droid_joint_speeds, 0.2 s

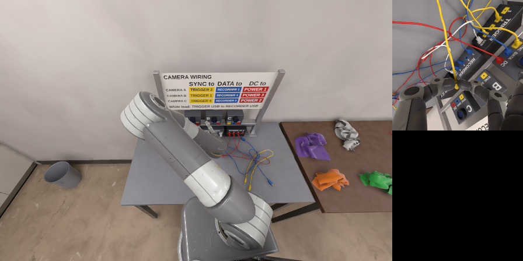R joints -49 56 -47 142 -2 -50 33, 541 -44 183, 64 -17 -75, 73 45 51, 3, tips 0 -17 160, 30 127 155, 0 10 160, -30 126 155. Torso joints 927. Base. Camera 14 146 989, 61 -9 -79, -14 -99 0

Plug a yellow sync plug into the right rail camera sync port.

[0.97, 0.12, -0.08, -0.11, -0.60, -1.33, -0.14, 1.00, 0.000, 0.000, 0.000, 0.000, 0.000, 0.000, 0.000, 0.000, 0.000, 0.000, 0.000, 0.000, 0.000, 0.000, 0.000, 0.00]
